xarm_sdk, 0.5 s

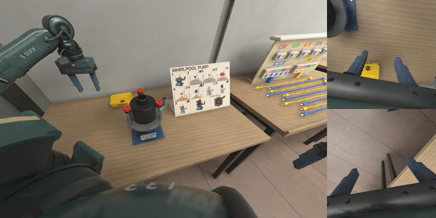R 383 -279 206, 0 0 -100, 0 100 0, 110. L 311 517 264, -1 0 -100, -57 82 1, 60. Base. Head 29 41. Camera 103 40 507, 66 36 -66, 48 -88 0
right.set_servo_cartesian([382.6, -278.8, 205.6, 180.0, 0.0, 180.0])
right.set_gripper_position(850)
left.set_servo_cartesian([311.2, 517.4, 264.4, 179.7, -0.2, -145.2])
left.set_gripper_position(467)
base.move(0.0, 0.0, 0.0)
head.move(28.6, 41.3)

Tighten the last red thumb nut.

right.set_servo_cartesian([382.7, -278.9, 205.5, 180.0, 0.0, 180.0])
left.set_servo_cartesian([304.7, 525.3, 258.7, 179.8, -0.2, -140.9])
base.move(-0.1, 0.0, 0.0)
